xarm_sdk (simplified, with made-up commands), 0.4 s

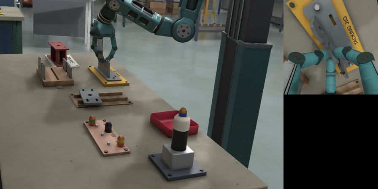R 419 -87 75, -6 1 -100, -68 73 4, 8, tips 0 -11 151, 13 8 152, -9 5 149. Base. Camera 538 1389 461, -18 -93 -33, -98 16 8
arm.set_servo_cartesian([419.0, -86.9, 74.9, 177.6, -2.2, -137.2])
arm.set_gripper_position(45)
arm.move_thumb(0.0, -11.5, 150.7)
arm.move_index(13.2, 7.6, 151.8)
arm.move_middle(-8.7, 5.0, 149.2)
base.move(0.0, 0.0, 0.0)

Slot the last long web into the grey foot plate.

arm.set_servo_cartesian([442.2, -80.9, 103.9, 177.8, -2.0, -137.2])
arm.set_gripper_position(171)
arm.move_thumb(0.0, -22.7, 152.3)
arm.move_index(19.8, 11.6, 152.4)
arm.move_middle(-20.3, 11.4, 151.9)
base.move(0.2, 0.0, 0.0)
